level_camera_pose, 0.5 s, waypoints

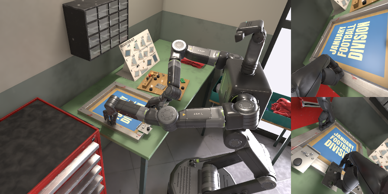R 88 912 1007, 0 100 0, -86 0 51, 8, tips 18 31 107, 18 63 108, 7 45 70, -10 41 61, -22 41 55. L -142 936 935, 4 99 -16, 32 -16 -93, 0, tips 12 -45 122, 21 -44 123, 5 -49 124, -12 -51 122, -28 -88 110. Base. Camera 975, 3 61 79, 100 -5 0
R522728502500600500414500551008t500500500i500500500m500500500r500500500l500500500 L464734484504599484532484407000t500500500i500500500m500500500r500500500l500500500 B500500500

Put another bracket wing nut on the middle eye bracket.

R522723502500600500414500551008t500499500m500499504r500499505l501498504 L465739482506598483532483407001t509462476i498517490m500511495l500501500
